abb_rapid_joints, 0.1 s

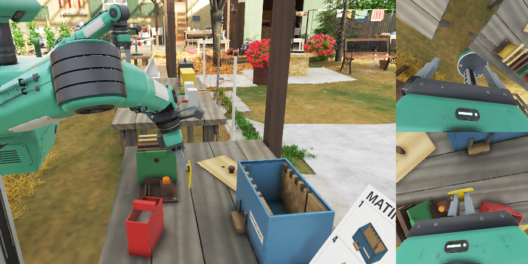R joints 119 42 -122 121 -94 66 82, 539 -189 163, 27 -2 -96, -9 -100 0, 13. L joints 164 81 -129 116 115 -116 57, 382 462 381, 0 0 -100, 34 -94 0, 110. Torso joints 610. Base. Camera 410 -1004 576, 20 92 -35, 98 -21 -1
T_ROB_R: MoveAbsJ [119.0,42.3,-122.4,121.1,-94.2,66.3,81.9], vmax, fine, tool0;
T_ROB_R: g_MoveTo 12.9;
T_ROB_L: MoveAbsJ [163.9,81.1,-129.2,115.7,114.9,-115.9,56.9], vmax, fine, tool0;
T_ROB_L: g_MoveTo 110.0;
Set_torso [609.8];
Set_base [0.0,0.0,0.0];

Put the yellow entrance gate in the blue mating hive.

T_ROB_R: MoveAbsJ [118.2,44.6,-123.4,114.9,-93.3,65.3,73.6], vmax, fine, tool0;
T_ROB_R: g_MoveTo 0.0;
T_ROB_L: MoveAbsJ [163.9,81.0,-129.1,115.6,115.0,-116.0,56.8], vmax, fine, tool0;
Set_torso [608.9];
